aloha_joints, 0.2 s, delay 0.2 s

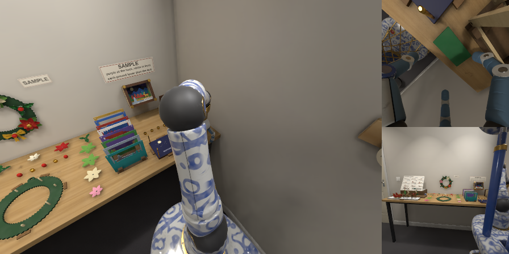R joints 4 21 -42 107 17 58 24, 389 -260 53, 0 0 -100, 22 -98 0, 108, tips 0 -62 146, 54 31 147, -54 31 146. Torso joints 401. Base. Head -38 42. Camera 6 100 612, 59 -46 -67, -61 -79 0
[0.062, 0.364, -0.738, 1.876, 0.291, 1.010, 0.426, 0.76, 0.000, -0.062, 0.146, 0.054, 0.031, 0.147, -0.054, 0.031, 0.146, 0.401, 0.000, 0.000, 0.000, -0.661, 0.735]

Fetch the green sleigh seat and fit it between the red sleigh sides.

[-0.015, 0.389, -0.831, 1.886, 0.340, 1.012, 0.859, 0.76, 0.000, -0.061, 0.147, 0.054, 0.031, 0.147, -0.054, 0.031, 0.146, 0.401, 0.000, 0.000, 0.000, -0.660, 0.735]
